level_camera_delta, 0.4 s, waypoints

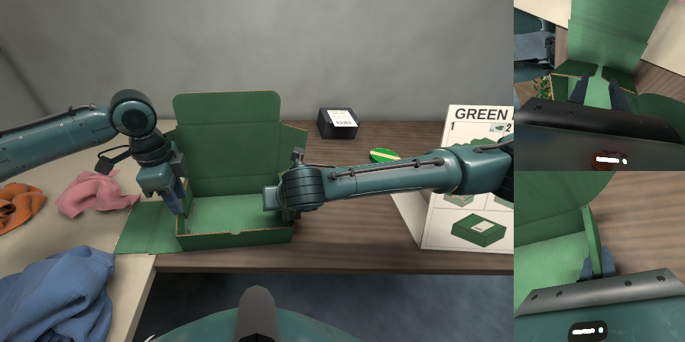R 63 419 351, -5 83 56, 100 0 9, 10. L -172 367 311, 12 99 -3, -10 4 99, 37. Base. Head 0 42. Camera 444, 0 67 75, 100 0 0

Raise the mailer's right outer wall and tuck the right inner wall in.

R499500500501500500520 L500510498498500500502 B500500500 E501500
